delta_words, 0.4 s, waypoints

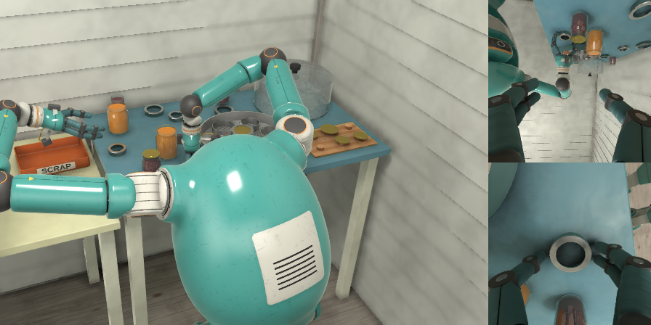R -123 1039 1517, 0 100 0, 11 0 -99, 74, tips 0 -46 146, 12 45 147, -12 45 147. L -399 810 1397, 82 34 45, -49 1 87, 91, tips 0 55 145, 12 -54 146, -12 -54 146. Base. Camera 1058, 3 55 83, 100 -5 0

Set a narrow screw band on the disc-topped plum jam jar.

R down 1 close 19t500512500i500488500m500488500 L right 0 open 1t500500500i500500500m500500500 B500500500
